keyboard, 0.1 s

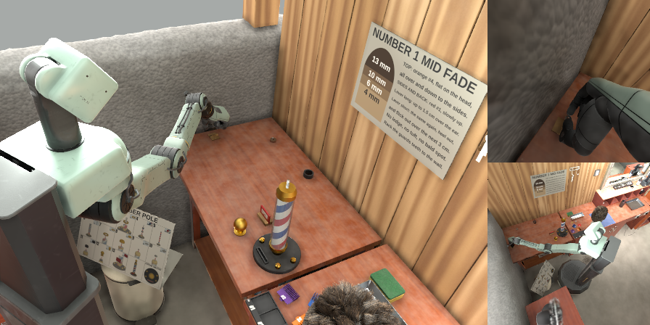R -86 1023 1467, -16 95 27, 85 0 53, 2, tips 22 39 128, 24 68 131, 8 53 81, -13 50 72. Base. Camera 1836, 3 64 77, 100 -5 0

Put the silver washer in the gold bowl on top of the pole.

> r11 x2
